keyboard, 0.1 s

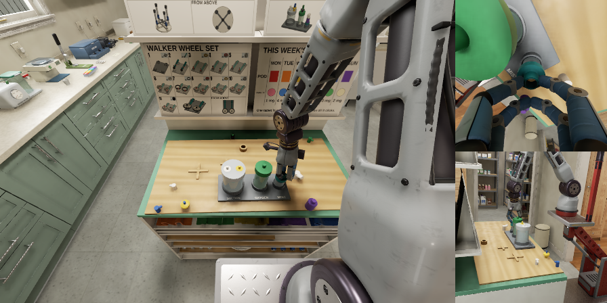R 233 544 383, 18 98 -12, 50 1 87, 19, tips 18 -17 146, 18 18 146, -18 4 142, -18 -6 142. Base. Head 0 47. Camera 657, 0 73 68, 100 0 0

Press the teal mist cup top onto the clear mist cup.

> f2 x15
